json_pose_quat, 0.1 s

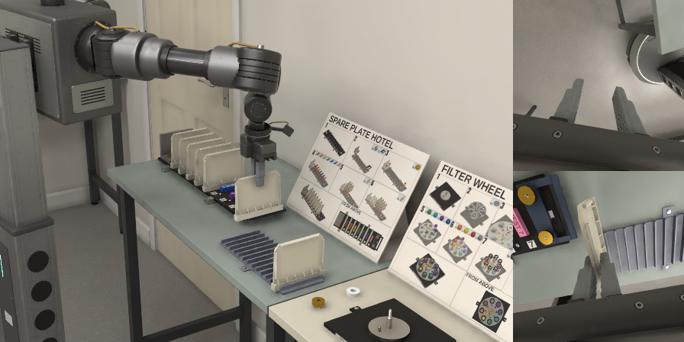R 367 -445 153, 0 0 -100, -18 -98 0, 7. L 394 391 198, 0 0 -100, -68 -73 0, 40. Base. Camera -912 -1887 947, 62 70 -37, 75 -66 0
{"right": {"position": [0.367, -0.445, 0.153], "rotation": [0.001, 0.996, -0.090, 0.002], "gripper": 0.007}, "left": {"position": [0.394, 0.391, 0.198], "rotation": [0.001, -0.930, 0.368, 0.001], "gripper": 0.040}, "base": [0.000, 0.000, 0.000]}

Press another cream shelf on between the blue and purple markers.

{"right": {"position": [0.396, -0.383, 0.159], "rotation": [0.000, 0.996, -0.090, 0.001], "gripper": 0.000}, "left": {"rotation": [0.000, -0.930, 0.368, 0.001]}}
